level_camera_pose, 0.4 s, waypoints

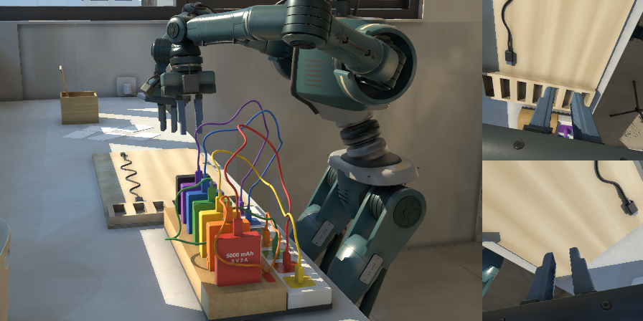R -190 334 1668, -2 97 23, -96 -8 26, 20. L -106 275 1347, 7 98 -18, 97 -2 24, 23. Base. Camera 431, 0 25 97, 100 -1 0
R453584667498597523404492526020 L474569587507598482597498524023 B500500500

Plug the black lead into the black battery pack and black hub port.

R435588670491584553400493493020 L454586577517579441596500527023
